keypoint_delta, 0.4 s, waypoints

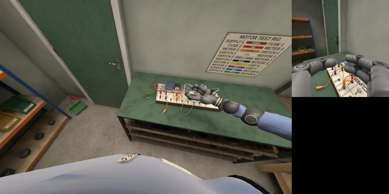R 297 518 475, -75 12 65, 66 7 75, 20, tips 0 -22 159, 15 20 160, -15 21 160. Base. Camera 753, 0 79 62, 100 1 0

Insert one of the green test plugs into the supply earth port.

R436420572488558441473557452t500499500i500501500m500500500 B500500500
